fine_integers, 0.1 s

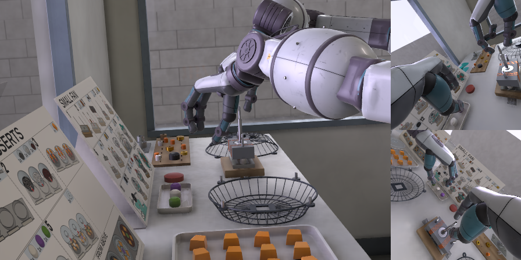R 664 -80 172, 3 2 -100, 87 49 4, 13, tips 21 35 153, 23 82 155, 9 54 93. L 744 97 147, 25 -24 -94, -69 64 -35, 40, tips 22 -28 153, 30 -88 154, 6 -88 154. Base. Camera 707 1263 386, 5 -98 -20, -100 -4 -5
66411,-8015,17181,15740,26931,497,1280,2124,3460,15323,2326,8153,15512,881,5408,9261,74378,9724,14705,-11807,27179,-4864,4021,2160,-2772,15328,2961,-8826,15442,606,-8841,15430,0,0,0

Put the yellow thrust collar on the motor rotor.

66505,-8029,19581,15755,26947,469,1320,2133,3447,15326,2312,8178,15512,879,5413,9277,74394,9712,14688,-11808,27180,-4861,3986,2176,-2768,15333,2962,-8761,15395,606,-8758,15447,-4,0,-1
